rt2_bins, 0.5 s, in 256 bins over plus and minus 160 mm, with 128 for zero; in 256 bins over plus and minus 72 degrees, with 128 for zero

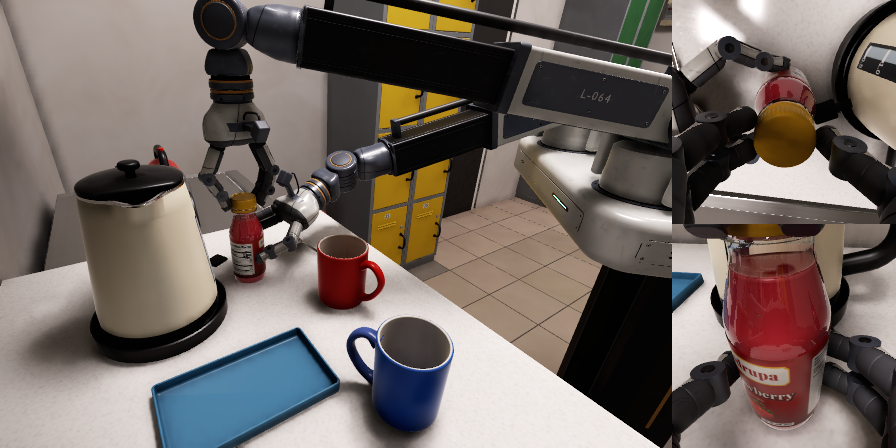R 692 335 52, 49 79 -37, 85 -52 0, 47, tips 0 -34 145, 12 30 146, -12 30 146. L 695 340 150, 0 0 -100, 63 78 0, 36, tips 0 28 146, 12 -25 147, -12 -25 147. Camera 439 823 364, 19 -88 -44, -98 -22 2

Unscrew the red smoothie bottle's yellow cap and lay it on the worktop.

0 128 128 128 128 128 128 191 128 128 128 128 128 128 128 128 128 128 128 128 128 128 133 219 128 117 125 128 137 125 128 137 125
